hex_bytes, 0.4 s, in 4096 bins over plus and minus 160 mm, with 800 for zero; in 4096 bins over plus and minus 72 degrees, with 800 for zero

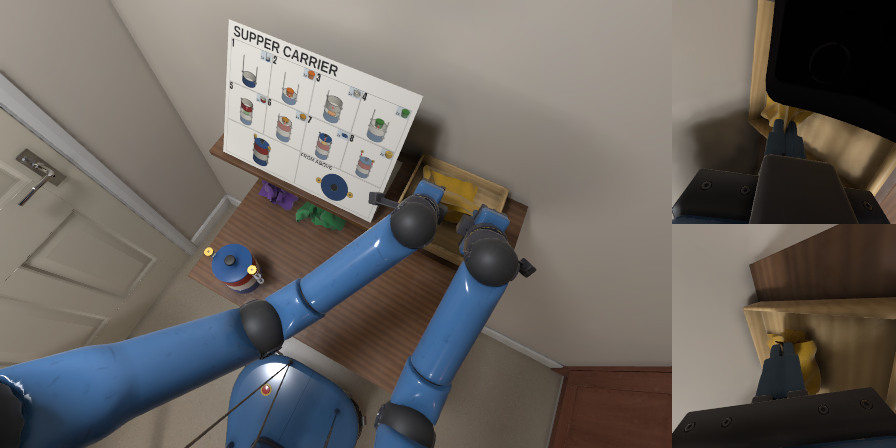R 319 640 294, 32 69 65, -32 73 -61, 3. L 216 641 349, 37 69 62, -32 73 -61, 3. Base. Camera 1037, 2 92 40, 100 -2 0

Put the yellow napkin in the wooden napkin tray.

7FE9687DB7BA7FF800F8B80796B7D27BD8087F6F50800800800
